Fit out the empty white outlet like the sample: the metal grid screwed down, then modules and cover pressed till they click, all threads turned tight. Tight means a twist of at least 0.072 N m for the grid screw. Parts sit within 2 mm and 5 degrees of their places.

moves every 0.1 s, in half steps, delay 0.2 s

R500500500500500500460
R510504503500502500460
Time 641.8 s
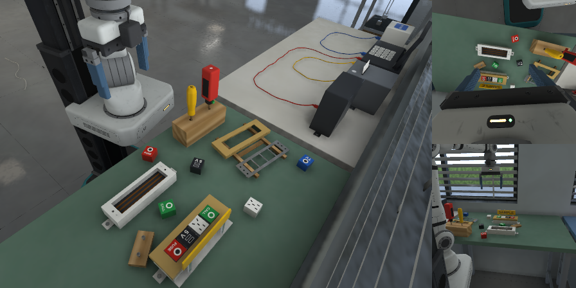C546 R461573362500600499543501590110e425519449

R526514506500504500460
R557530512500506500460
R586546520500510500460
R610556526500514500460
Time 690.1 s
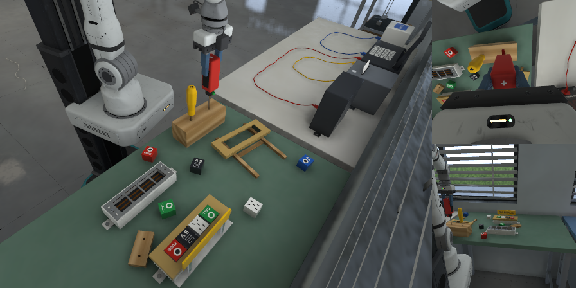C546 R507603424500600500568500573042e421519453

R498520499
R500510500
hold
R500500500
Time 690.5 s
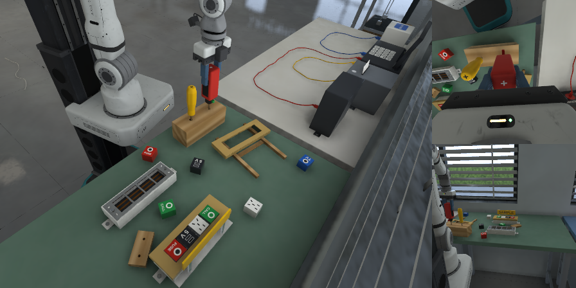C546 R507610424500600500568500573042e423519452

hold
hold
hold
R500502500500500500514
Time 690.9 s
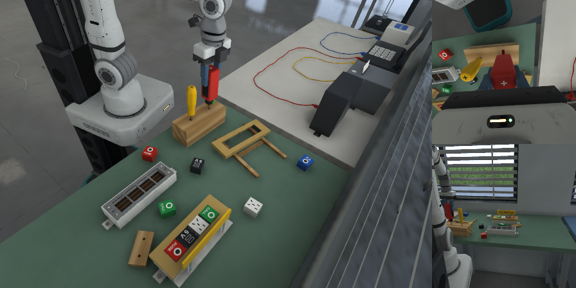C546 R507610424500600500568500573042e423519452

hold
hold
R500502500
hold
hold
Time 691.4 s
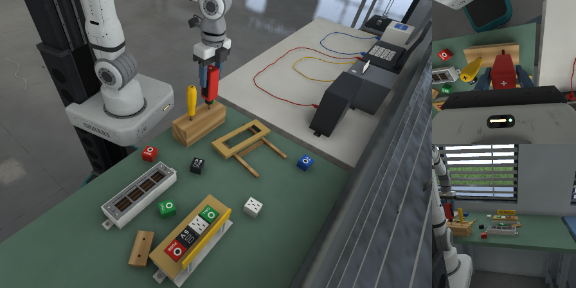C546 R507611424500600500568500573056e424519452

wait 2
R500484500
R500464500500500500496
R500440500
R501426498
R504422488500496500500
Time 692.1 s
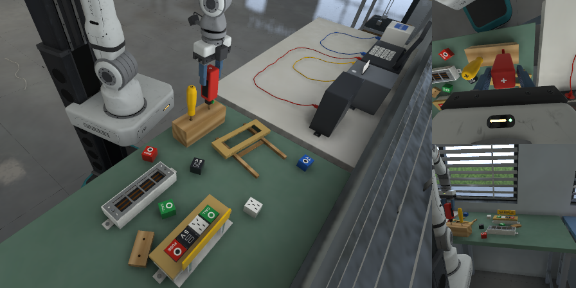C546 R507608424500600500568500573056e422519452

R508430473500494500500
R518466445500488500500
R525504420500482500500
R527540399500478500500
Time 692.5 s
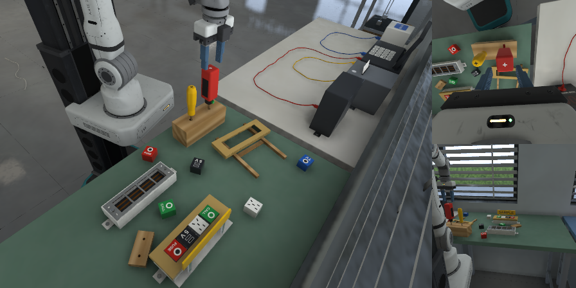C546 R507593422500600500567500575052e420519453

R522560392500476500500
R506570390500474500500
R489574389498474499500
R465572393498474499500
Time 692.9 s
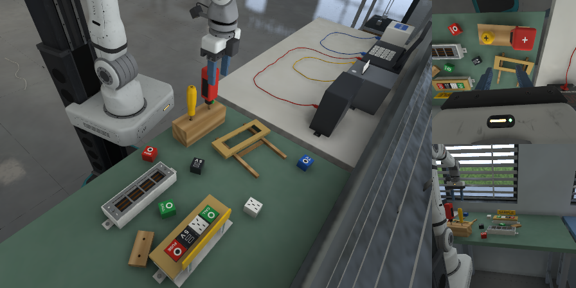C546 R512598404500600501556500583052e432520447

R451574400498474499500
R447584412498476499500
R452596426498478499500
R464608449497484500500
